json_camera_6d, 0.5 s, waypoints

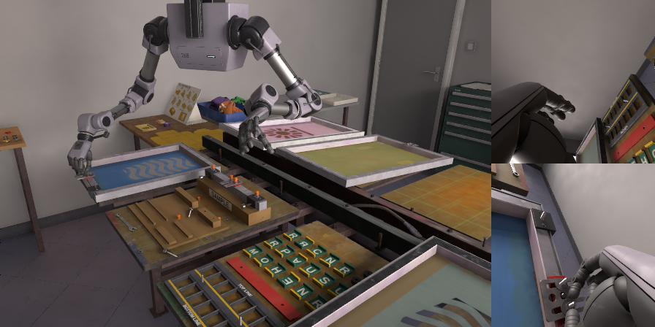R -678 42 1623, -1 93 37, -18 36 -92, 4, tips 15 33 108, 22 60 109, 5 43 74, -11 40 65, -27 38 59. L 37 -42 1164, 29 91 -30, 71 0 70, 96, tips 15 12 123, 26 -105 124, 5 -106 125, -16 -106 122, -40 -102 103. Base. Camera 668, 0 -93 -36
{"right": {"position": [-0.678, 0.042, 1.623], "rotation": [0.984, 0.073, -0.160, -0.175, 0.363, -0.915], "gripper": 0.004, "thumb": [0.015, 0.033, 0.108], "index": [0.022, 0.060, 0.109], "middle": [0.005, 0.043, 0.074], "ring": [-0.011, 0.040, 0.065], "little": [-0.027, 0.038, 0.059]}, "left": {"position": [0.037, -0.042, 1.164], "rotation": [-0.635, 0.419, 0.649, 0.714, -0.001, 0.700], "gripper": 0.096, "thumb": [0.015, 0.012, 0.123], "index": [0.026, -0.105, 0.124], "middle": [0.005, -0.106, 0.125], "ring": [-0.016, -0.106, 0.122], "little": [-0.040, -0.102, 0.103]}, "base": [0.000, 0.000, 0.000]}

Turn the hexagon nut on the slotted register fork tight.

{"right": {"position": [-0.678, 0.042, 1.622], "rotation": [0.986, 0.061, -0.153, -0.165, 0.360, -0.918], "gripper": 0.000, "thumb": [0.015, 0.038, 0.108], "index": [0.022, 0.056, 0.109], "middle": [0.005, 0.043, 0.073], "ring": [-0.011, 0.040, 0.065], "little": [-0.027, 0.038, 0.059]}, "left": {"position": [0.038, -0.042, 1.163], "rotation": [-0.635, 0.420, 0.648, 0.714, -0.001, 0.700], "gripper": 0.096, "thumb": [0.015, 0.012, 0.123], "index": [0.026, -0.105, 0.124], "middle": [0.005, -0.106, 0.125], "ring": [-0.016, -0.106, 0.122], "little": [-0.040, -0.102, 0.103]}, "base": [0.000, 0.000, 0.000]}
